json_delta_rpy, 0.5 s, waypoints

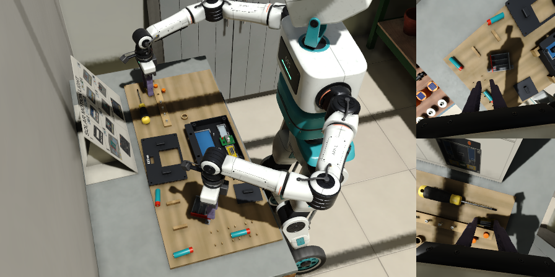R 603 -326 889, 0 1 -100, 19 -98 -1, 46. L 479 362 984, 0 0 -100, -43 -90 0, 25. Base. Camera 665 1165 2312, -13 -63 -76, -98 20 0

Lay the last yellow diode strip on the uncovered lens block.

{"right": {"position": {"x": -0.1, "y": 0.3, "z": 5.9}, "rotation": {"roll": 0.0, "pitch": 0.0, "yaw": 0.1}, "grip": 0.18}, "left": {"position": {"x": 0.0, "y": -0.1, "z": 0.0}}, "base": {"forward": -0.2, "left": 0.0, "turn_left": 0.0}}
